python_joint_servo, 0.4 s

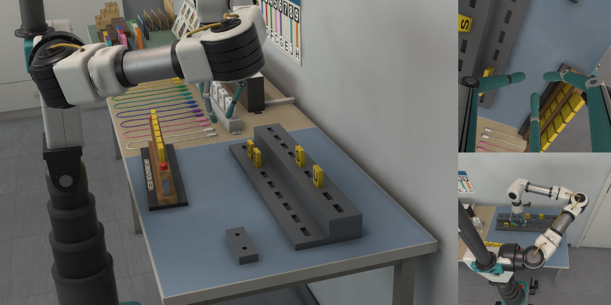R joints 106 39 -90 116 -77 93 84, 391 -70 225, -1 0 -100, -99 10 1, 34, tips 0 -24 200, 20 11 200, -20 12 199. Torso joints 327. Base. Camera 69 -1542 813, 21 89 -42, 97 -25 -6
arm.servo_j([1.859, 0.683, -1.565, 2.030, -1.337, 1.629, 1.457])
arm.gripper.move(0.034)
arm.move_thumb(0.000, -0.024, 0.200)
arm.move_index(0.020, 0.011, 0.200)
arm.move_middle(-0.020, 0.012, 0.199)
torso.move(0.327)
base.move(0.000, 0.000, 0.000)

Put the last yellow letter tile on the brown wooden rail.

arm.servo_j([1.851, 0.689, -1.572, 2.027, -1.354, 1.627, 1.448])
arm.move_index(0.019, 0.011, 0.199)
